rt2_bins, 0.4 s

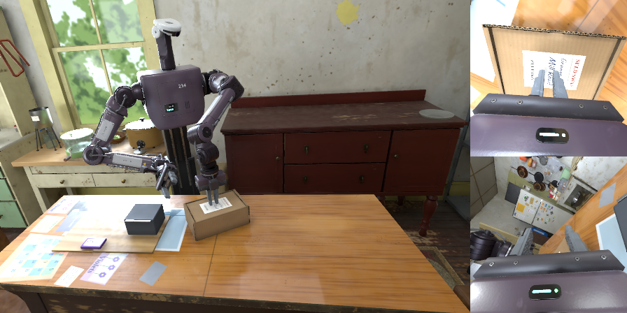R 509 -171 176, 100 -1 0, 0 -52 -86, 60. L 573 -25 105, 0 0 -100, 1 100 0, 14. Base. Camera 1502 -285 743, -84 33 -42, 40 92 -7

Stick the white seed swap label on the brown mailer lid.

0 128 128 128 128 128 128 116 127 106 117 129 129 128 223 128 128 128
